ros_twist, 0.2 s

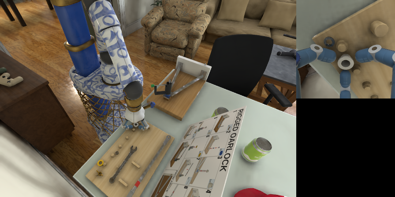R 367 -226 768, -1 1 -100, 46 -89 -1, 34, tips 0 -25 132, 22 12 132, -22 12 132. Base. Camera 606 -550 1407, -32 59 -74, 87 49 2

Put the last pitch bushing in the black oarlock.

twist: {linear: {x: 0.000, y: 0.000, z: 0.000}, angular: {x: 0.00, y: 0.00, z: 0.00}}
gripper: {position: 0.026}
thumb: {thumb_x: 0.000, thumb_y: 0.026, thumb_z: -0.001}
index: {index_x: -0.021, index_y: -0.011, index_z: -0.001}
middle: {middle_x: 0.021, middle_y: -0.011, middle_z: -0.001}
cmd_vel: {linear: {x: 0.000, y: 0.000}, angular: {z: 0.00}}
